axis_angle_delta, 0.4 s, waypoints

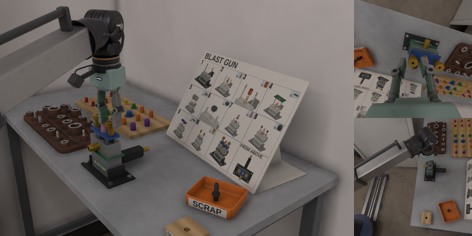R 866 469 166, 0 0 -100, -27 96 0, 35. Camera 447 -315 522, 58 72 -37, 78 -63 1

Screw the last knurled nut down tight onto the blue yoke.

position: 0.0 0.0 0.0; rotation: 0.00 0.01 -1.00 1.4; gripper: 0.0
